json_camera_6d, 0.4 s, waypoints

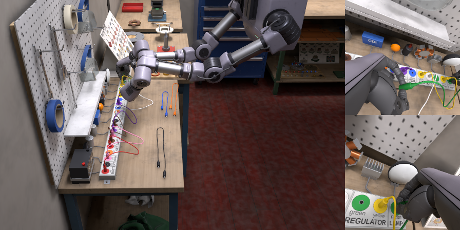R -277 -209 1997, -8 82 56, -93 -26 25, 2, tips 15 38 124, 21 54 126, 5 56 126, -12 43 56, -28 40 51. L -199 -119 1747, 13 1 99, 84 -54 -11, 1, tips 15 -35 108, 22 -56 109, 5 -45 63, -12 -43 55, -28 -39 51. Base. Camera 1000, 0 -83 -56
{"right": {"position": [-0.277, -0.209, 1.997], "rotation": [-0.356, 0.502, -0.788, -0.931, -0.260, 0.255], "gripper": 0.002, "thumb": [0.015, 0.038, 0.124], "index": [0.021, 0.054, 0.126], "middle": [0.005, 0.056, 0.126], "ring": [-0.012, 0.043, 0.056], "little": [-0.028, 0.040, 0.051]}, "left": {"position": [-0.199, -0.119, 1.747], "rotation": [-0.529, -0.845, 0.079, 0.838, -0.535, -0.107], "gripper": 0.001, "thumb": [0.015, -0.035, 0.108], "index": [0.022, -0.056, 0.109], "middle": [0.005, -0.045, 0.063], "ring": [-0.012, -0.043, 0.055], "little": [-0.028, -0.039, 0.051]}, "base": [0.000, 0.000, 0.000]}

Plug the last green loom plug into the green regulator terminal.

{"right": {"position": [-0.279, -0.212, 1.995], "rotation": [-0.355, 0.497, -0.792, -0.933, -0.244, 0.265], "gripper": 0.021, "thumb": [0.015, 0.028, 0.125], "index": [0.022, 0.066, 0.125], "middle": [0.005, 0.066, 0.125], "ring": [-0.012, 0.040, 0.065], "little": [-0.026, 0.037, 0.059]}, "left": {"position": [-0.198, -0.118, 1.748], "rotation": [-0.530, -0.844, 0.080, 0.838, -0.536, -0.105], "gripper": 0.000, "thumb": [0.017, -0.040, 0.105], "index": [0.022, -0.050, 0.107], "middle": [0.005, -0.044, 0.064], "ring": [-0.012, -0.042, 0.056], "little": [-0.027, -0.039, 0.051]}, "base": [0.000, 0.000, 0.000]}
